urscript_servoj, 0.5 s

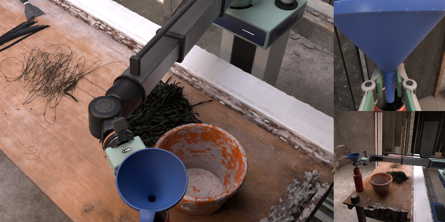R joints -17 96 290 190 86 -54 -83, 1024 481 298, 34 94 0, 94 -34 0, 17. Torso joints 562. Camera 1260 727 906, -50 -46 -73, -67 74 0
servoj([-0.2892, 1.6727, 0.290, 0.190, 1.4980, -0.9356, -1.4448])
rq_move(210)
set_torso([0.562])

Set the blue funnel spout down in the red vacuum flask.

servoj([-0.2886, 1.6466, 0.288, 0.189, 1.5180, -0.9345, -1.4773])
rq_move(230)
